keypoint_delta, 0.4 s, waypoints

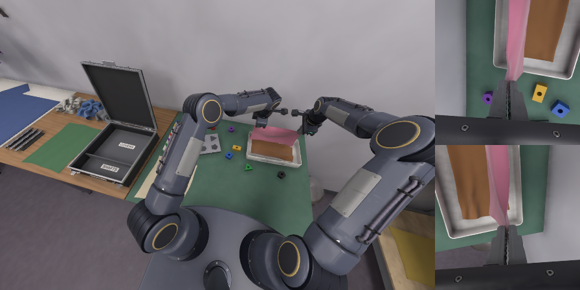R 430 580 501, 6 96 27, 20 -28 94, 3. L 220 581 548, 5 96 27, -20 28 -94, 2. Base. Head 14 54. Camera 1576, 0 81 58, 100 0 0

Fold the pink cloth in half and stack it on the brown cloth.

R526521541500500501501496509 L524521540503497508501499499 B500500500 E500499
